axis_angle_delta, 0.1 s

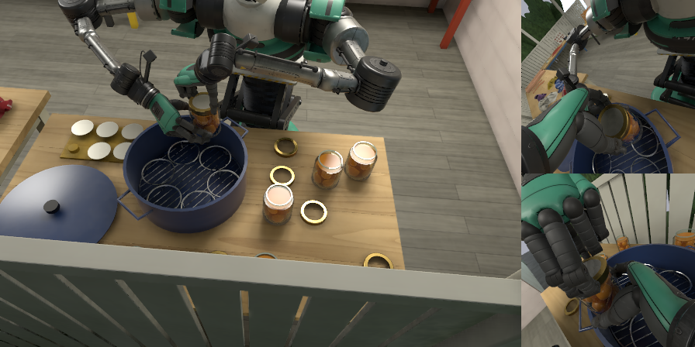R 418 -47 163, -42 73 -53, 87 50 0, 87, tips 15 -4 125, 24 98 126, 6 98 125, -10 40 66, -22 39 59. L 414 -42 239, -1 -1 -100, 46 89 -1, 65, tips 14 -5 125, 24 -85 125, 6 -85 125, -10 -43 56, -22 -42 51. Base. Camera 1028 268 854, -57 -14 -81, -27 96 2

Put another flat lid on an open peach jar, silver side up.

right position: 0.9 -2.5 0.4; rotation: -0.59 -0.56 0.58 1.2; gripper: 8.7; thumb: 0.0 0.0 0.0; index: 0.0 0.0 0.0; middle: 0.0 0.0 0.0; ring: 0.0 0.0 0.0; little: 0.0 0.0 0.0
left position: 0.0 0.0 0.3; gripper: 5.0; thumb: 0.5 -4.4 -0.9; index: -0.2 2.1 -0.3; middle: -0.1 2.1 -0.5; ring: 0.0 0.0 0.0; little: 0.1 0.1 0.0
base: 0.0 0.0 0.0
